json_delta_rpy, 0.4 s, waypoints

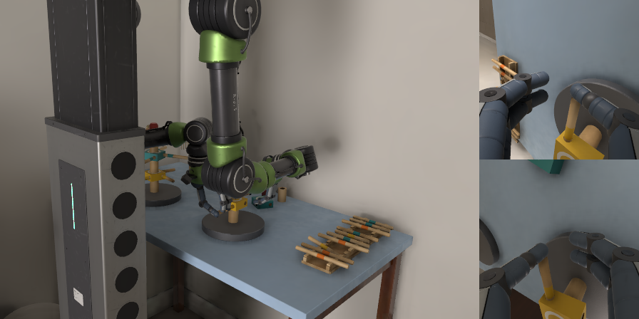R 434 -31 83, -6 50 -87, 9 -86 -50, 23, tips 0 -21 145, 12 20 147, -12 20 147. L 222 -82 104, 7 -63 -77, -9 77 -64, 24, tips 0 21 145, 12 -20 147, -12 -20 147. Base. Camera -634 -940 582, 71 65 -26, 69 -73 4

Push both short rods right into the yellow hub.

{"right": {"position": {"x": 5.8, "y": 1.4, "z": 0.3}, "rotation": {"roll": 0.0, "pitch": -0.1, "yaw": 0.7}, "grip": 0.18, "thumb": {"thumb_x": 0.0, "thumb_y": -0.1, "thumb_z": -0.1}, "index": {"index_x": 0.0, "index_y": -0.1, "index_z": 0.1}, "middle": {"middle_x": 0.0, "middle_y": -0.6, "middle_z": -0.2}}, "left": {"position": {"x": -4.8, "y": -1.7, "z": 0.2}, "rotation": {"roll": 0.1, "pitch": -0.4, "yaw": 0.3}, "thumb": {"thumb_x": 0.0, "thumb_y": -0.1, "thumb_z": 0.0}, "index": {"index_x": 0.0, "index_y": -0.1, "index_z": -0.1}, "middle": {"middle_x": 0.0, "middle_y": -0.1, "middle_z": -0.1}}}
